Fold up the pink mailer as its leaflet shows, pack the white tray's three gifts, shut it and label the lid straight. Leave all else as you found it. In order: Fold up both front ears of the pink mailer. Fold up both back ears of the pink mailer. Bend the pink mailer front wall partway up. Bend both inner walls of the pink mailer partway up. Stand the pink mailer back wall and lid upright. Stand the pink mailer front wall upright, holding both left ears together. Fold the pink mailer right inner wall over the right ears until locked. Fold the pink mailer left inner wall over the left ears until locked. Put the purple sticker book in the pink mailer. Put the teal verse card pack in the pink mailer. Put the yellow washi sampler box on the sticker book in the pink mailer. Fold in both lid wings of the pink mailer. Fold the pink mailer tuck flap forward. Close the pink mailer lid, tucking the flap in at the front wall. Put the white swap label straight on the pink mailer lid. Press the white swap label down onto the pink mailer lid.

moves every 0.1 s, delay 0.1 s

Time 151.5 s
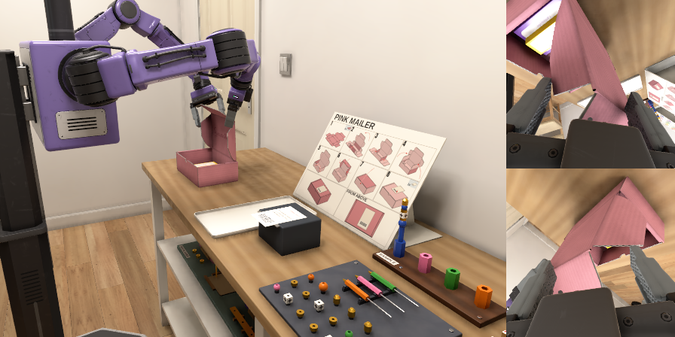C517 R483560593479587544489543410094e486504486 L461570625525583450592464486094e390475617

R508502499501487491500
hold
R502500500500498498500
hold
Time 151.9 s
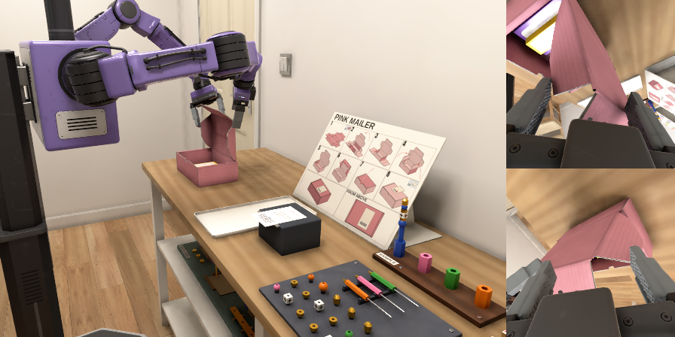C517 R486561593481589542505544410094e486505487 L461570625525583450592464486094e390475617

hold
hold
R499510499
R499519498500501501500
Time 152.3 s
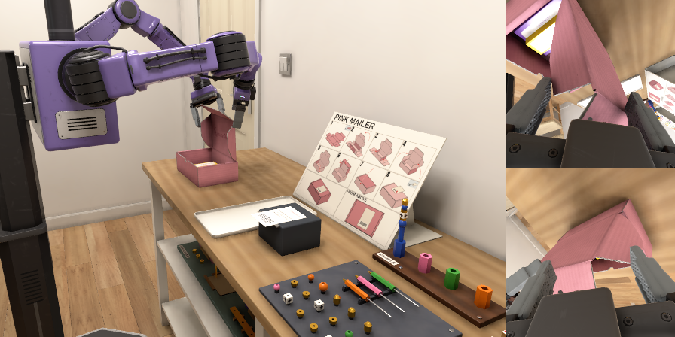C517 R486561593482589542505543410094e486505487 L461570625525583450592464486094e390475617

R500527498499502502500
R499528498499502502500
R495520500499503502500
R491511502499505502500e500504503
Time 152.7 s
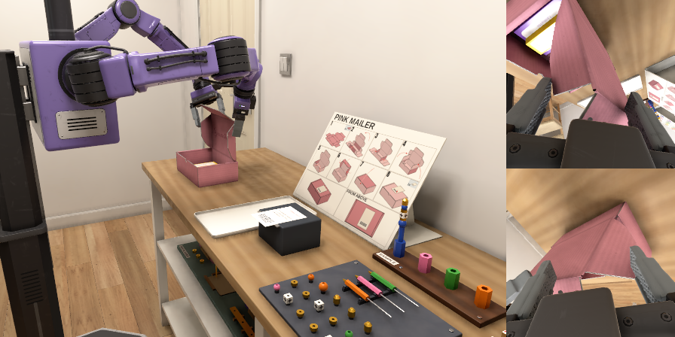C517 R486570593481589541502543410094e486508487 L461570625525583450592464486094e390475617

R490505504498507503500
R491502505498508504500
R492501506498508504500
R492501507499508504500
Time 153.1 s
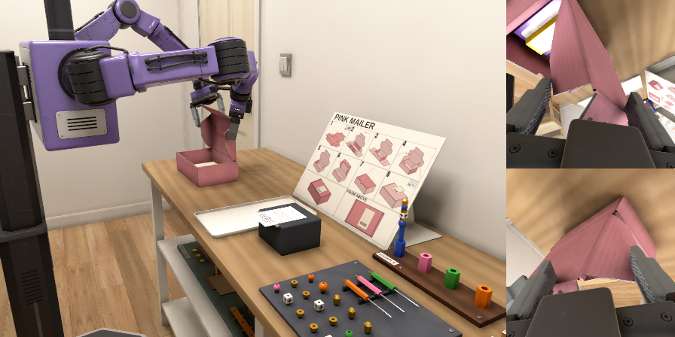C517 R483571594481589541493541409094e486508489 L461570625525583450592464486094e390475617

R492501508499507503500
R492501509499505502500
R492500510499503501500
R493500512
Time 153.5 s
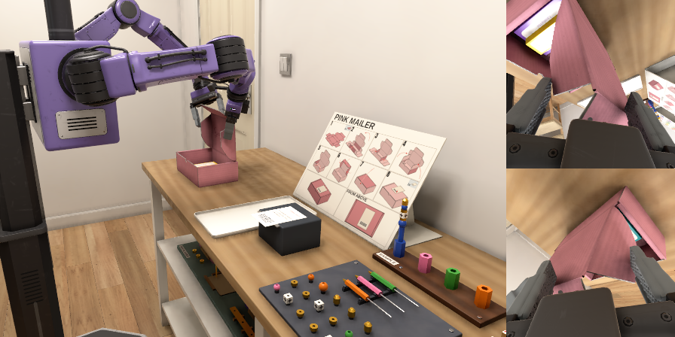C517 R480572597481589541486539409094e485507492 L461570625525583450592464486094e390475617

R493500513
R494499512501499500500
R496499508
hold
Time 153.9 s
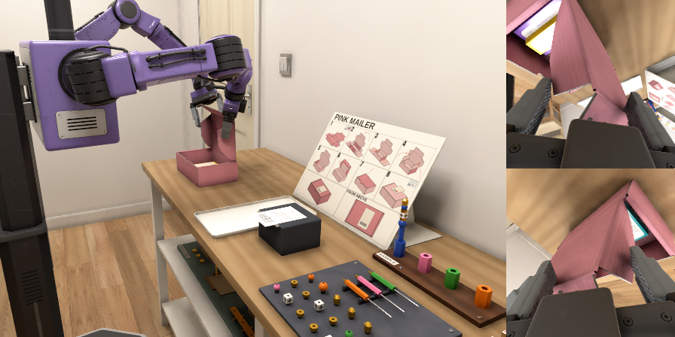C517 R478572601481589541487539409094e483507496 L461570625524583450592464486094e390475617

R499500502
hold
hold
hold
R498500500501499498500e501502498 L498500500505501498500
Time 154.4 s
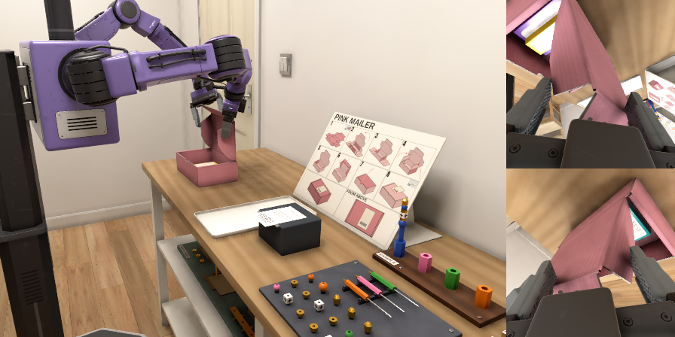C517 R478572601481589541487539409094e483507496 L461570625525583450592464486094e390475617

R496500499501498496500 L497501501510502497500
R494501499501497494500 L496501501514503496500
R493501498502497493500 L495502500516504495500
R489504496504497489500 L489505496514503491500
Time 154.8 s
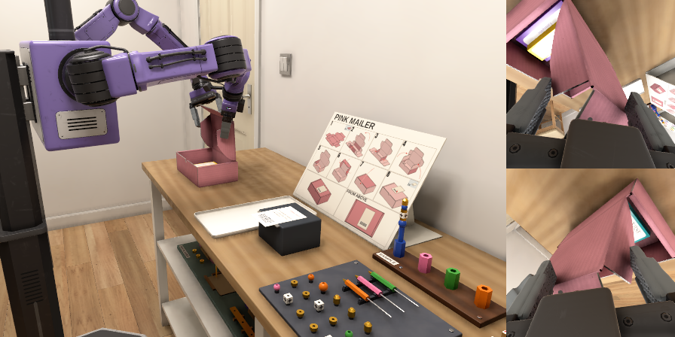C517 R477572601484590542491541409094e483507496 L460570625527587459591463481094e389470612

R484508493507497486500 L484509493512501488500
R480512491508497484500e500483491 L479513490510500486500
R479514491508496483500e499485493 L477515489509500485500
R480516492508496484500 L478517489508500486500
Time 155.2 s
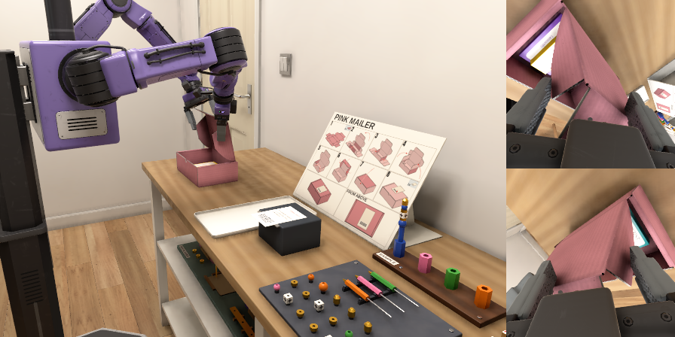C517 R472574599497588548501548412094e483501492 L455573623538588471585454473094e380465614

R481518492507496484500 L480519489507501486500
R483519493507496484500 L482520490507501486500
R484519494507496484500 L483521491507500486500
R486520494506496484500 L484521492508500486500
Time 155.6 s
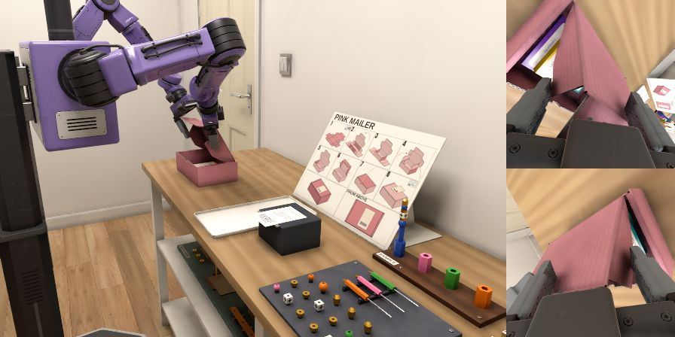C517 R466580596511582556515554417094e482498493 L448580619553582478576443469094e366470626

R488519495505497485500 L485520493508501488500
R493514495502497489500 L488513500508505495500
R498507495498497495500 L491505508508508503500
R503501493493497499500 L493498515508511510500
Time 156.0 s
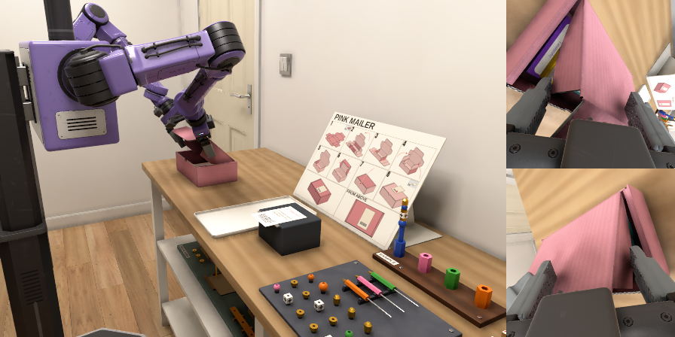C517 R462585594521576561526555421094e482501495 L443586618561577483568438461094e357478634

R506498491490497501500 L495495517509512513500
R507497489487496501500 L496495515509513514500
R507497489485495502500 L496496513509513514500
R505496491483494502500 L497497508508513514500
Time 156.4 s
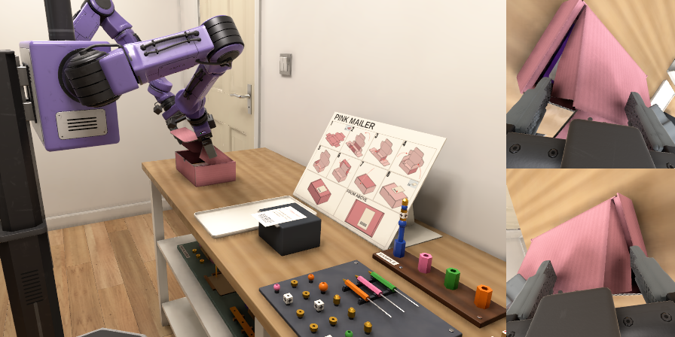C517 R464585591519583552529546416094e480495496 L442584623547587484569452446094e370467622

R504496493483494503500 L499498505508513514500
R504498496482494503500 L501498503508513514500
R504501499482494503500 L502498502509514513500e537494461
R506503504482494503500 L502497502509514513500
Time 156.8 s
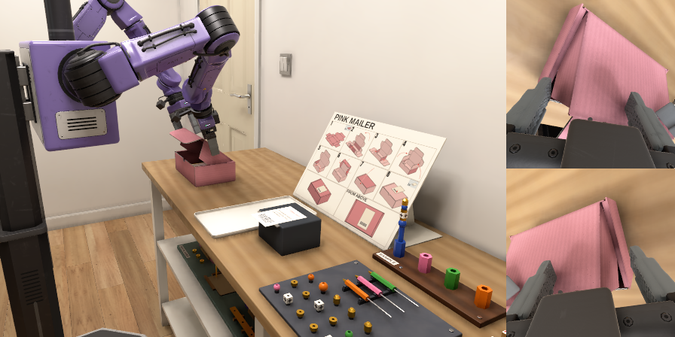C517 R465584589513593536534530411094e478493499 L441583625531594486566468432094e383463609

R508505507482494503500 L503496502509514513500
R510507510483494502500 L504495502508513514500
R511508512483494502500 L504495502508513514500
R511508514484495502500 L505496502508513513500
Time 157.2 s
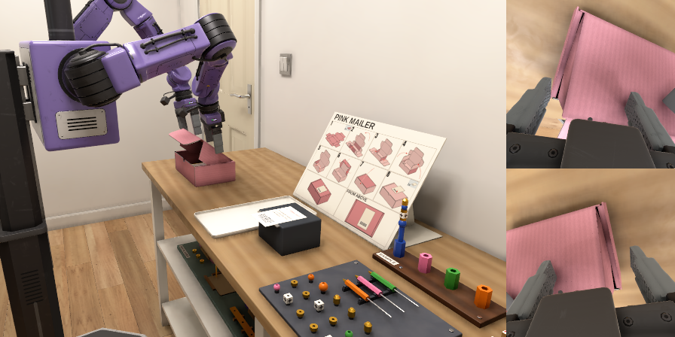C517 R468586591508598516540512409094e475498508 L443582625514599492558485420094e393463597

R511508514485495502500 L505493502508512512500
R510508514485495502500 L505478502506509509500
R509507513486495502500 L504464502
R506506509 L503466502
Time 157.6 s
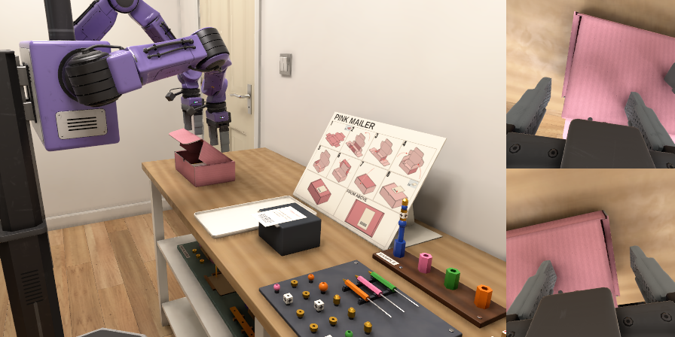C517 R472589596505600499545496411094e468507519 L444577626501600499548499412094e396463589

R503504505495498500500 L501480501
hold
hold
hold
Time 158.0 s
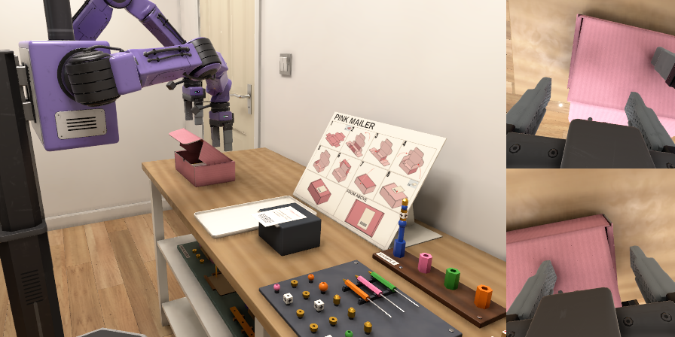C517 R473589598504600492548492412094e466509522 L445570626500600500547500412094e394461587

L500500500
hold
hold
L499500501
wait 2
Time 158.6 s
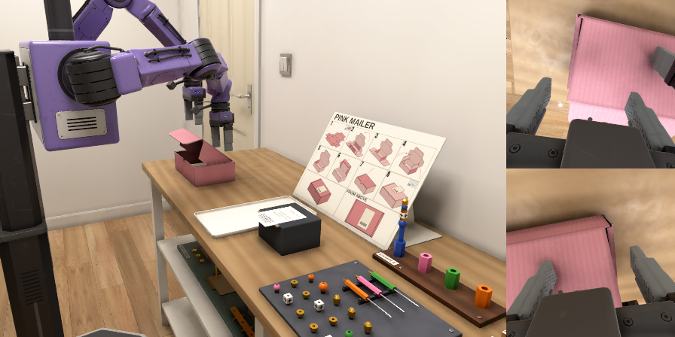C517 R473589598504600493548491412094e466509522 L445570626500600500547500412094e394461587

hold
hold
L494500481499501493460
L487500461498502485460
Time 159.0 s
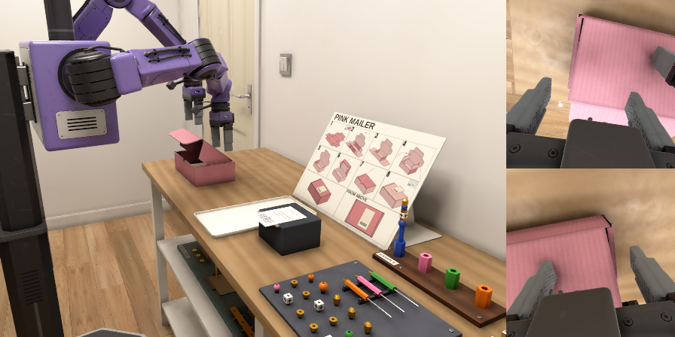C517 R473589598504600492548491412094e466509522 L444571625501600500547499412092e393460587

L481500446497503480460
L479499441497503478460
L479499440496504478460
L480501442496504479477
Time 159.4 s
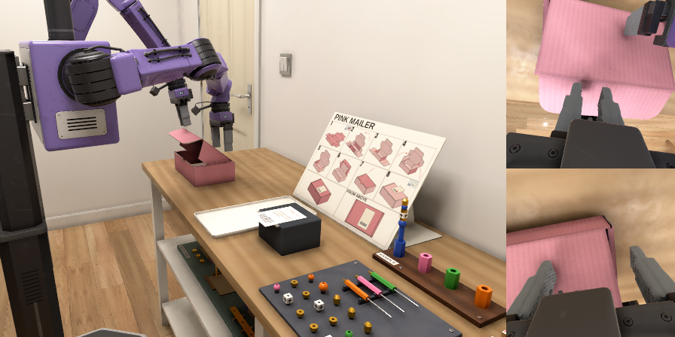C517 R473589598504600493547491412094e466509522 L438571607526597496542485411012e377451588

L482513453497503483500
L485526466498502488500
R500501499500501500500 L492534482
R500501499500502500500 L499533494499500497500
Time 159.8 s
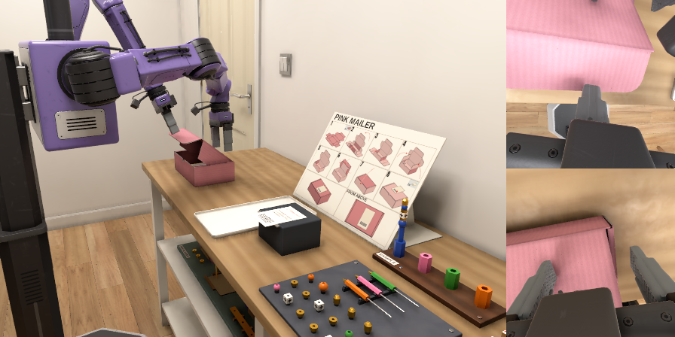C517 R473589598504600493547491412094e466509522 L432577593541591493536477410000e371453601

L505530501
R500501499 L507527504
R499501499 L510524505
R499501500 L512522506
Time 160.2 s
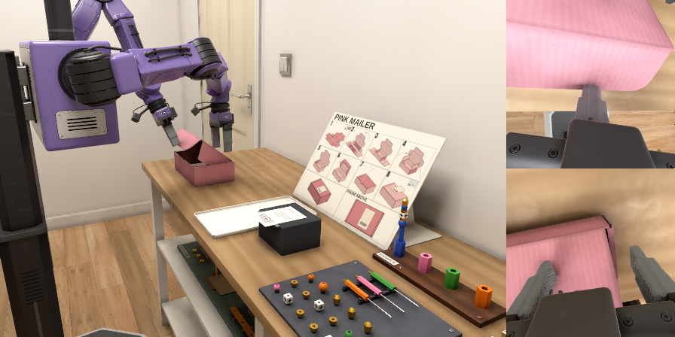C517 R473590597504600493546492411094e466509522 L434587594541591492536476410000e378461610

R498503499e502504499 L513518507
R498504499 L514516507
R498505498 L513512507
R497505498 L512510506
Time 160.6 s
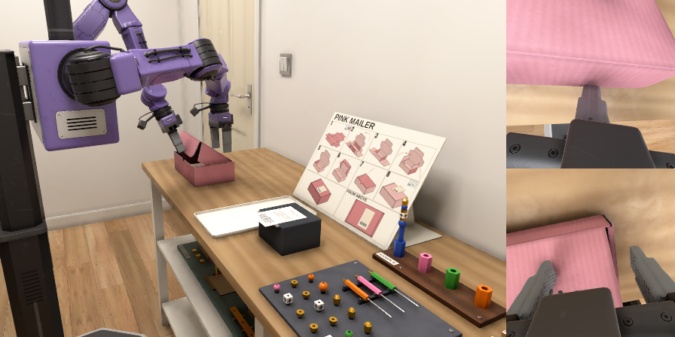C517 R472590597504600493546492411094e466510521 L439592596541591492536476410000e383466613

R498506498 L509508505
R498506498 L506508503
R498506498 L502508502
R498507498 L500507500
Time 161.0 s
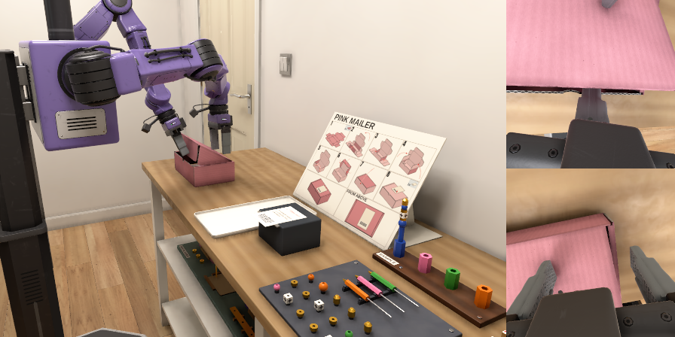C517 R472591597504600493545492411094e467510521 L441595597541591492536476410000e385468614

R497508498 L498505499
R497510498 L495502498
R497510498 L489496497500500500500
R498510498 L482490497500500501500
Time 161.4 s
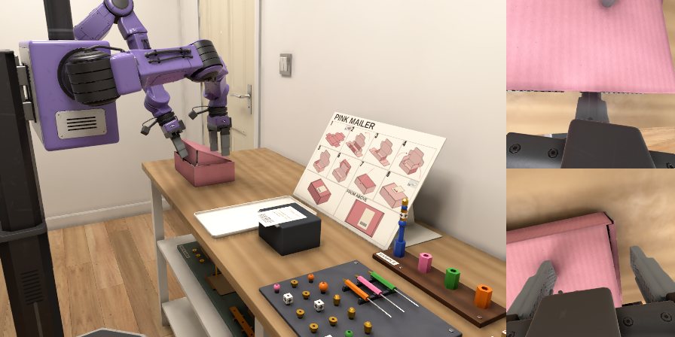C517 R471594596504600493545492411094e467511521 L439596596541591492536476410000e385469615

R499510499 L479485500500500502500
R499511499 L478483503500499503500
R499511499 L480481512500499505500
R500510499 L483480521500499506500
